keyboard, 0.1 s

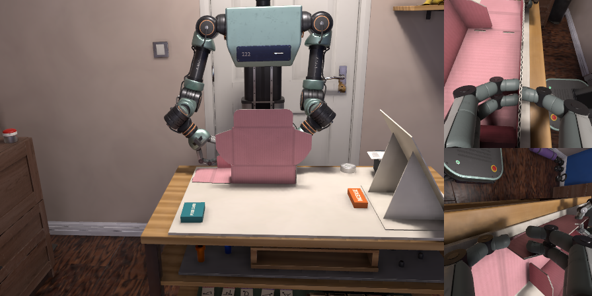R -28 550 1513, 67 74 2, 74 -67 -6, 20, tips 0 -19 129, 12 18 130, -12 18 131. L 190 538 1471, -69 72 5, 9 1 100, 0, tips 0 10 128, 12 -5 129, -12 -5 129. Base. Camera 592, -1 32 95, 100 3 0

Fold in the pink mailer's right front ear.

R> d3 s14
